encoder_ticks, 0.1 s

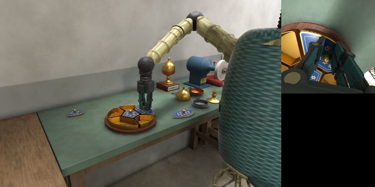R joints 126 46 45 128 99 63 -9, 567 -202 63, 1 0 -100, -98 19 -1, 25. Torso joints 581. Base. Camera 219 733 499, 35 -87 -34, -93 -37 -1
3477,2570,2562,3506,3174,2764,1950,25,581,0,0,2048

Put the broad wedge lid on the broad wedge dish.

3477,2570,2562,3506,3175,2764,1949,28,581,0,0,2048
